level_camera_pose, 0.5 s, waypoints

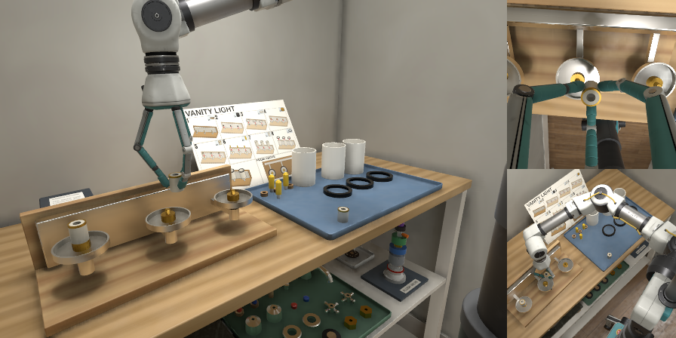R -159 199 573, 1 100 0, 98 -1 19, 22, tips 0 -18 199, 14 9 199, -16 9 199. Base. Camera 369, -1 30 95, 100 3 0
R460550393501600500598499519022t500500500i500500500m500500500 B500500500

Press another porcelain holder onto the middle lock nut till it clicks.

R455556388500600500598500519007t500507498i490494496m511494496
